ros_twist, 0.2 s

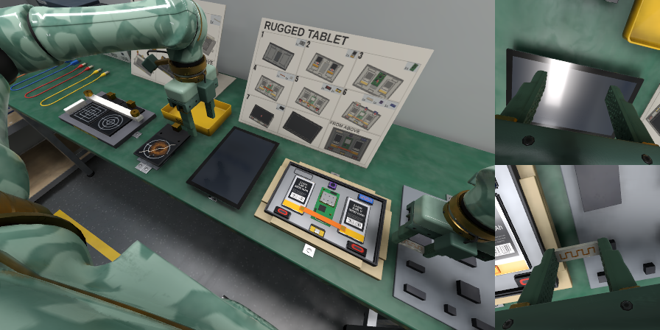R 432 -193 857, 1 0 -100, 1 -100 0, 45. L 455 320 934, 0 0 -100, 100 1 0, 66. Base. Camera 175 36 1264, 53 29 -80, 49 -87 0

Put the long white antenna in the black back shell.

right_twist: {linear: {x: 0.090, y: 0.256, z: -0.003}, angular: {x: 0.00, y: 0.00, z: 0.00}}
right_gripper: {position: 0.035}
left_twist: {linear: {x: 0.000, y: 0.000, z: 0.000}, angular: {x: 0.00, y: 0.00, z: 0.00}}
left_gripper: {position: 0.066}
cmd_vel: {linear: {x: 0.000, y: 0.000}, angular: {z: 0.00}}
